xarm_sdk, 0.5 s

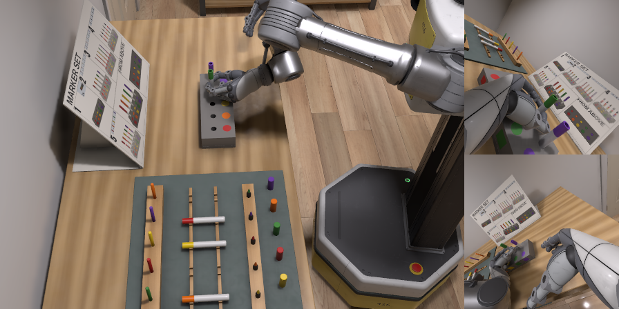R 526 -188 139, -2 90 -43, 91 -16 -38, 104, tips 9 -10 133, 25 112 135, 6 113 135, -11 113 131. L 668 16 86, 93 -25 -27, -26 -97 1, 2, tips 17 -37 122, 19 -63 124, 7 -48 69, -11 -46 62. Base. Camera 460 1104 1145, 8 -62 -78, -99 -13 0
right.set_servo_cartesian([526.1, -187.6, 139.2, -138.4, -55.3, 43.9])
right.set_gripper_position(850)
right.move_thumb(8.8, -10.0, 133.1)
right.move_index(24.8, 112.3, 134.9)
right.move_middle(6.5, 112.7, 135.3)
right.move_ring(-11.4, 113.1, 131.3)
left.set_servo_cartesian([667.9, 15.5, 85.9, 178.4, -74.5, -13.5])
left.set_gripper_position(18)
left.move_thumb(17.5, -37.2, 122.0)
left.move_index(18.8, -63.4, 124.3)
left.move_middle(7.2, -47.9, 69.5)
left.move_ring(-10.5, -45.7, 62.0)
base.move(0.0, 0.0, 0.0)

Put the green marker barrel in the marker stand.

right.set_servo_cartesian([526.2, -187.4, 139.2, -138.5, -55.3, 44.0])
right.move_index(24.9, 112.2, 134.9)
right.move_middle(6.5, 112.7, 135.4)
right.move_ring(-11.4, 113.0, 131.4)
left.set_servo_cartesian([667.8, 15.4, 72.9, 178.3, -74.4, -13.6])
left.set_gripper_position(4)
left.move_thumb(17.4, -42.7, 120.9)
left.move_index(19.7, -58.0, 122.6)
left.move_middle(7.2, -47.9, 69.4)
base.move(0.0, 0.1, 0.0)
